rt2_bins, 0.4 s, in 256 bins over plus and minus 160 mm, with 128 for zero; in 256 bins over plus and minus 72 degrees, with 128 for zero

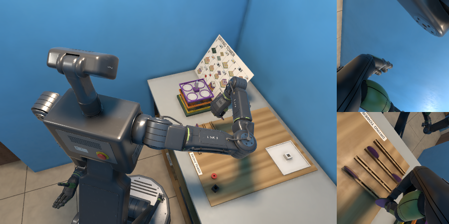R 407 -428 946, 31 -14 -94, -61 73 -31, 0, tips 15 38 124, 17 51 126, 7 45 63, -10 43 56, -22 42 51. L -144 284 701, -64 16 75, 77 15 62, 96, tips 15 12 123, 21 -106 124, 4 -106 125, -13 -107 122, -28 -104 102. Base. Camera -364 -386 1854, 61 19 -77, 29 -96 -1

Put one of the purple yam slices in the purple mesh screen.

0 184 153 141 107 113 143 255 128 128 128 128 128 128 128 128 128 128 128 128 128 128 128 128 128 128 128 128 128 0 128 128 128 128 128 128 128 128 128 128 128 128 128 128 128 128 128 128
